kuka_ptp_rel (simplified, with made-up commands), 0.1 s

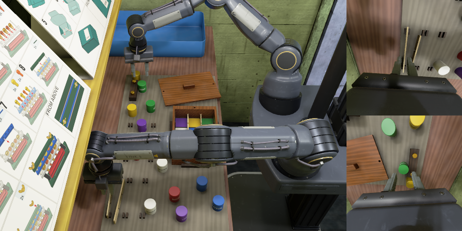R joints 14 53 23 61 -41 73 -84, 616 -263 115, 0 0 -100, 99 14 0, 41. L joints 10 67 19 37 -38 79 -84, 675 267 79, 0 0 -100, -100 0 0, 15. Torso joints 509. Base. Camera 453 840 1050, 2 -68 -73, -100 -2 0

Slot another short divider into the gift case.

L: PTP_REL {A1 0.21, A2 0.27, A3 -0.11, A4 0.57, A5 -0.06, A6 -0.81, A7 0.22}
